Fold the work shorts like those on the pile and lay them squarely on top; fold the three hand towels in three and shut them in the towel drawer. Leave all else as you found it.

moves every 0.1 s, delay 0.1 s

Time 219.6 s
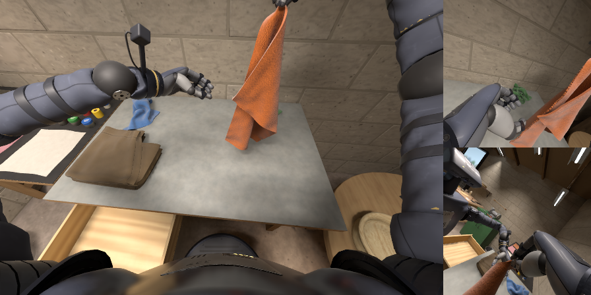C553 R532515351446582481423442472000t515543624i520552626m504548626r488547622l472550610e591533308 L491563348586552498498500400026t516471623i521431625m504429625r487430622l472427610e379551287 E500553

L515505497500507498500
L515505497e507500509
L516505496
L516503494
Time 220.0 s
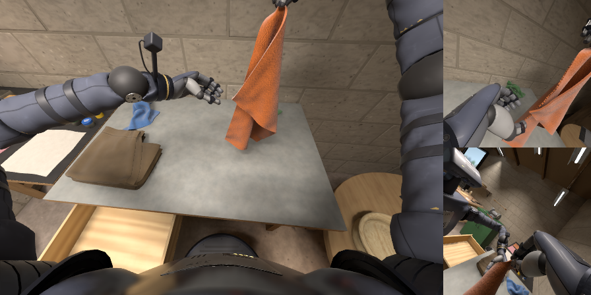C553 R532515351446582481423442472000t515543624i520552626m504548626r488547622l472550610e592533308 L499566346586550492491500400032t515476624i521430625m504429625r487430622l472427610e383552292 E500553

L515503494
L514502494
L512502493
L509500493
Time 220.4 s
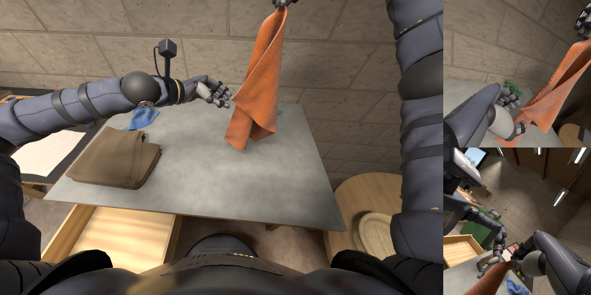C553 R532515351446582481423442473000t515543624i520552626m504548626r488547622l472550610e592533308 L505567343586550492491500400032t515476624i521430625m504430625r487430622l472427610e386554295 E500553

R500499499 L506500494
L504500496
hold
L500500500
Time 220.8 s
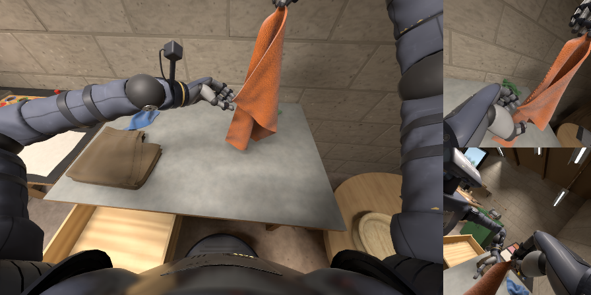C553 R532515351446582481423442472000t515543624i520552626m504548626r488547622l472550610e592533308 L507567342586550492491500400032t515476624i521430625m504430625r487430622l472427610e387555296 E500553

hold
hold
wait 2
L501500497500501500500
L502500494
